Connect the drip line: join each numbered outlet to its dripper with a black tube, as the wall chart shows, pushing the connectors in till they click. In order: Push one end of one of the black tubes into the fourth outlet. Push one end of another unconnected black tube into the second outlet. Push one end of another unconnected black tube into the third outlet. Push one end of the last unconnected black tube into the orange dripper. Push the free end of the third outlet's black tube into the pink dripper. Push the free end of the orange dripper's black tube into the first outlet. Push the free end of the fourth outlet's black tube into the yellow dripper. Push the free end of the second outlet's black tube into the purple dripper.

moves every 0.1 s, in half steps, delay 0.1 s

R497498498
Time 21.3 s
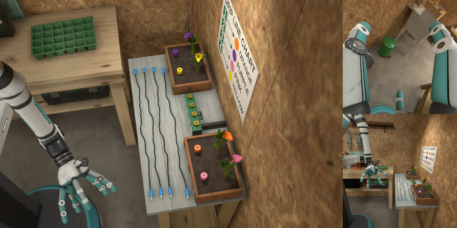C558 R429767333552543426415534460158t500410647i585472647m553573647r447573647l415472647e382639375

B503500500
B510502500
B520504500
B530505500
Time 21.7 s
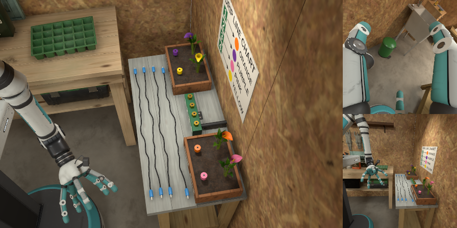C558 R431766333552543426415534460158t500410647i585472647m553573647r447573647l415472647e383639375

R506502499 B538506500
B543507500
B546508500
B547508500
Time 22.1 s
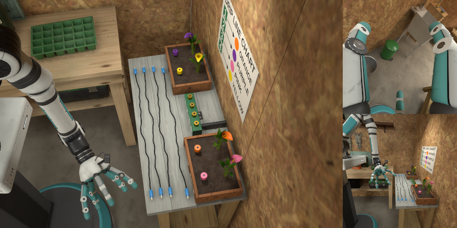C558 R449767336552543426415534460158t500410647i585472647m553573647r447573647l415472647e399639378

B545507500
B541506500
B535506500
B527505500
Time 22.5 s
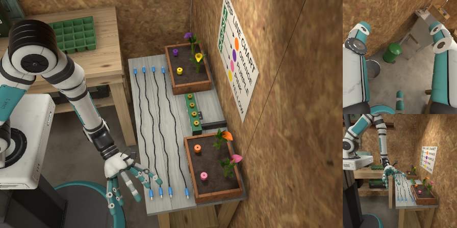C558 R468767340552544426415534460158t500410647i585472647m553573647r447573647l415472647e418639381

B518503500
B508501500
hold
hold
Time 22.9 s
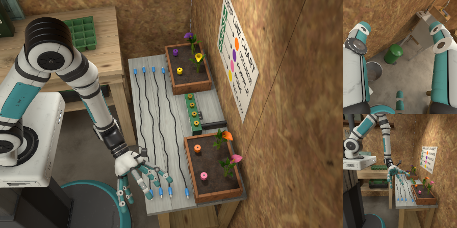C558 R474767341552543426415534460158t500410647i585472647m553573647r447573647l415472647e426638383

hold
hold
R504498512508512491500t500501500i499500500m499499500r501499500l501500500
R504496528516524482500t500505500i495502500m497496500r503496500l505502500
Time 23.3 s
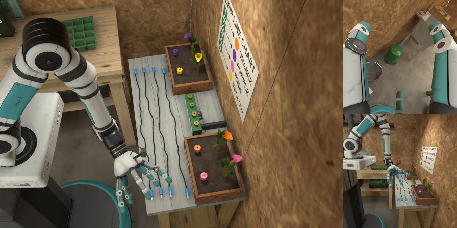C558 R474767341551544426415535462158t500410647i585472647m553573647r447573647l415472647e426639383

R506498544518530478500t500508500i492503500m495494500r505494500l508503500
R509502550517530480500t500510500i491503500m494492500r506492500l509503500
R511508554517528480500t500510500i490503500m494492500r506492500l510503500
R512512557520528479500t500508500i490503500m494491500r506491500l510503500
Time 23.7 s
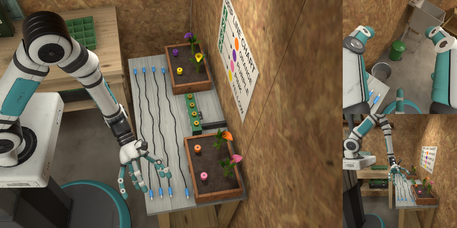C558 R476767351542546422416552486144t500420647i576475647m547565647r453565647l424475647e425639389

R512516560520530479500t500506500i490503500m494491500r506491500l510503500
R512520560518530478500t500505500i490503500m494491500r506491500l510503500
R511524561517528480500t500506500i490503500m494491500r506491500l510503500
R511526561519528481500t500507500i490503500m493491500r507491500l510503500
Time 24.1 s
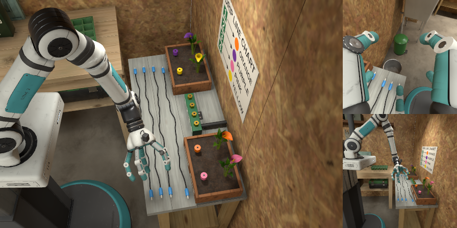C558 R478771364532551420425565512122t500428647i564479647m540555647r460555647l436479647e426643396

R511530558520530479500t500508500i490504500m493491500r507491500l510504500
R512534557520530479500t500508500i489504500m493491500r507491500l511504500
R511538554518528478500t500508500i489504500m493491500r507491500l511504500
R510542551518528478500t500508500i489503500m493491500r507491500l511503500
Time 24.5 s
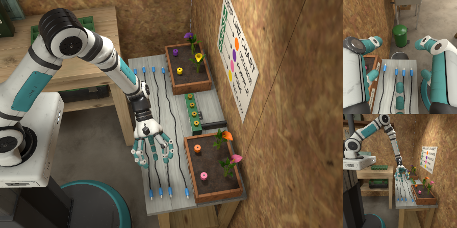C558 R481779378523558422441572536099t500438647i553483647m532544647r468544647l447483647e429649403

R510546549520528479500t500508500i489503500m493490500r507490500l511503500
R509550543520528479500t500509500i489504500m493490500r507490500l511504500
R507556538520528479500t500510500i488504500m493490500r507490500l512504500
R506560532520528479500t500511500i494502500m497495500r503495500l506502500
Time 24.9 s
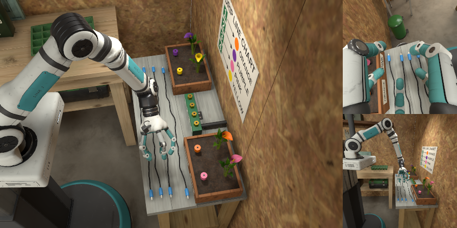C558 R483790388516565426463573557074t500448647i540487647m524533647r476533647l460487647e433657408

R504564524518530478500t500511500i494502500m497495500r503495500l506502500
R502562515517528480500t500512499
R500538507512516489500t500503499i497501499m498498499r502498499l503501499
R499510502t500505498i492503497m495493497r505493497l508503497
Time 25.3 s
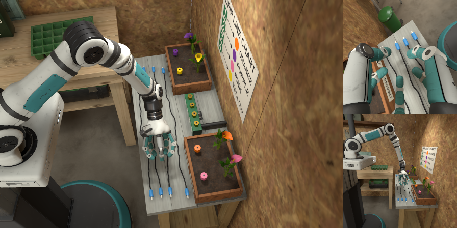C558 R484803394512572432487569571056t500462647i533489647m520528647r480528647l467489647e438666411

Rt500501501i499500500m499500500r501500500l501500500
Rt500504500
Rt500503501
Rt500503499i496501499m498497499r502497499l504501499
R498498496t500502500i501500500m501500500r499500500l499500500
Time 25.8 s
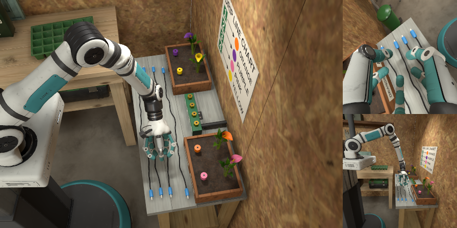C558 R484804394512573433487568572051t500465646i531490647m519527647r481527647l469490647e438667411

R496498495i501500500l499500500
hold
hold
hold
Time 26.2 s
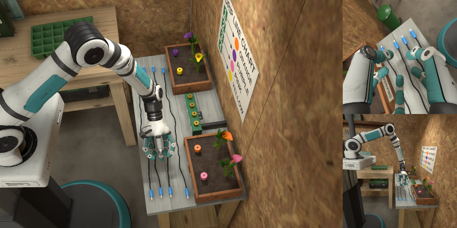C558 R484804394512573433487568572050t500467646i531490647m520526647r480526647l469490647e438667411

R508520460500502500500
R519544425
R522560412500504500500
R519558425
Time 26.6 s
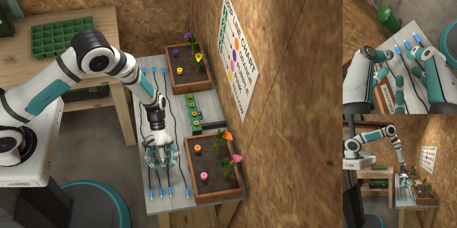C558 R487810384510573432488568572050t500467646i532490647m520526647r480526647l468490647e442670407

R510538454
R501512484501500498500
hold
hold
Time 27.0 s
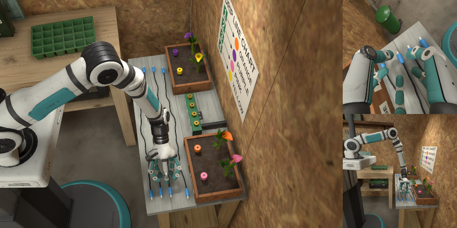C558 R489817376510573432489568572050t500467646i532490647m520526647r480526647l468490647e448677402

R508516479
R515536460500502500500
R517544450
R516540456501502498500
